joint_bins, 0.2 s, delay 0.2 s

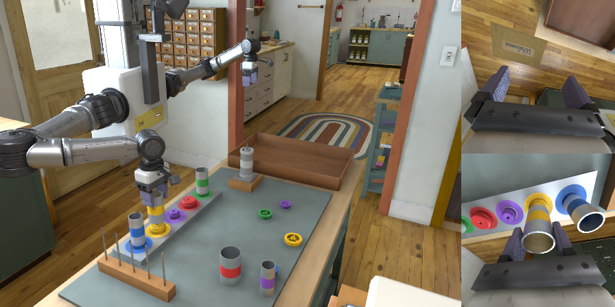R joints 107 85 -111 133 -92 86 57, 343 -386 968, 1 0 -100, -17 -99 0, 49. L joints -8 89 35 113 100 -115 24, 345 517 1135, 0 0 -100, 0 -100 0, 94. Torso joints 459. Base. Camera 878 -1160 1513, -32 86 -40, 93 36 0

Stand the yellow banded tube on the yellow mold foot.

128 128 128 128 128 128 128 120 128 128 128 128 128 128 128 255 128 128 128 128
